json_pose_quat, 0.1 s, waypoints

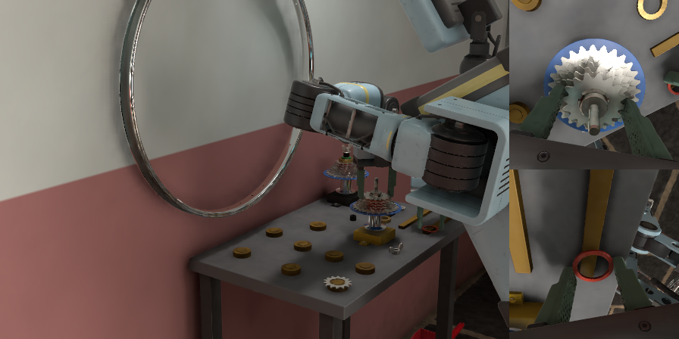R 314 -233 22, -8 23 -97, -93 -36 0, 42. L 411 -115 122, 2 -1 -100, -71 -70 -1, 64. Base. Camera -356 1330 620, 60 -76 -26, -79 -62 -1
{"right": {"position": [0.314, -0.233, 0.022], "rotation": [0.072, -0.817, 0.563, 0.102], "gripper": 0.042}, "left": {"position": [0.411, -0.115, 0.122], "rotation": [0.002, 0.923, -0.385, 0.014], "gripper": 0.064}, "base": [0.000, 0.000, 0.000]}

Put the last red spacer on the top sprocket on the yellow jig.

{"right": {"position": [0.316, -0.234, 0.036], "rotation": [0.074, -0.817, 0.563, 0.102], "gripper": 0.030}, "left": {"position": [0.411, -0.116, 0.122], "rotation": [0.002, 0.923, -0.386, 0.013], "gripper": 0.075}}
